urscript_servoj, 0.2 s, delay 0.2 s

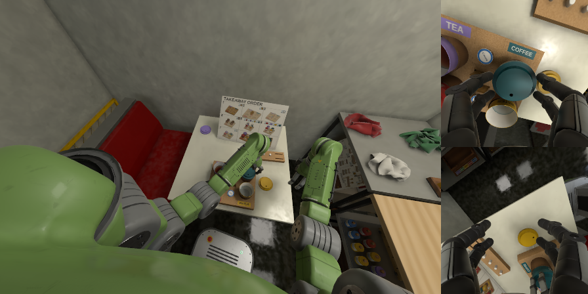R joints 6 -9 64 48 133 130 -34, 517 -246 154, 0 0 -100, -95 32 0, 79, tips 19 -48 146, 18 48 147, -18 48 147, -18 -48 147. L joints -26 6 34 64 133 130 -85, 494 -5 115, 0 0 -100, 43 -90 0, 72, tips 18 44 146, 18 -44 147, -18 -44 146, -18 43 147. Torso joints 768. Base. Camera 102 23 854, 54 19 -82, 33 -95 0
servoj([0.1089, -0.1610, 1.1253, 0.8376, 2.3255, 2.2631, -0.5956]) # right
rq_move(94) # right
set_thumb([0.019, -0.048, 0.146]) # right
set_index([0.018, 0.048, 0.147]) # right
set_middle([-0.018, 0.048, 0.147]) # right
set_ring([-0.018, -0.048, 0.147]) # right
servoj([-0.4550, 0.1083, 0.5895, 1.1106, 2.3190, 2.2730, -1.4898]) # left
rq_move(109) # left
set_thumb([0.018, 0.044, 0.146]) # left
set_index([0.018, -0.044, 0.147]) # left
set_middle([-0.018, -0.044, 0.146]) # left
set_ring([-0.018, 0.043, 0.147]) # left
set_torso([0.768])
set_base([0.000, 0.000, 0.0000])

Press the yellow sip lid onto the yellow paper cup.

servoj([0.1091, -0.1621, 1.1254, 0.8384, 2.3258, 2.2628, -0.5955]) # right
rq_move(93) # right
set_thumb([0.019, -0.047, 0.146]) # right
servoj([-0.4550, 0.0534, 0.8428, 1.0688, 2.0994, 2.5728, -1.7092]) # left
rq_move(110) # left
set_thumb([0.019, 0.044, 0.146]) # left
set_ring([-0.018, 0.045, 0.147]) # left
set_base([0.000, 0.000, -0.0001])
